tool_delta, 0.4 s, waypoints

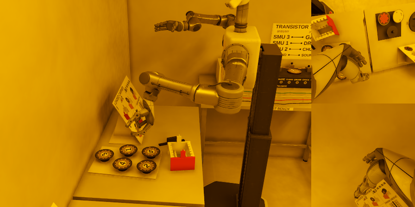R 51 440 1979, -55 8 -83, -84 -4 55, 104, tips 9 -10 133, 25 112 135, 7 113 135, -11 113 131. L -110 688 1155, -80 45 -39, -47 -88 -5, 31, tips 15 -27 135, 26 -74 135, 7 -74 135, -11 -43 72. Base. Camera 1859, 0 44 90, 100 1 0

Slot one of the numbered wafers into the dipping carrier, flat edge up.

R500500500500500500500 L454455528531534473501t500500500i500500500m501500500r500500500 B500500500
